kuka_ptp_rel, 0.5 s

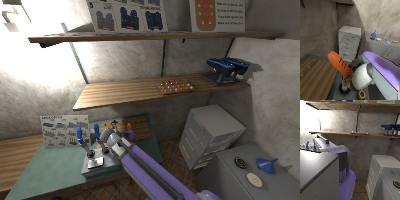R joints -53 89 51 138 98 -34, 490 338 247, 48 11 -87, 10 -99 -7, 19, tips 15 28 122, 24 63 123, 6 62 123, -7 29 64, -17 31 56. Torso joints 708. Base. Camera 42 176 922, 80 2 -60, 3 -100 0

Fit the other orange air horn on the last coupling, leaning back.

PTP_REL {A1 0.77, A2 0.46, A3 1.0, A4 1.30, A5 -0.49, A6 -4.78}
GRIP(4.7)
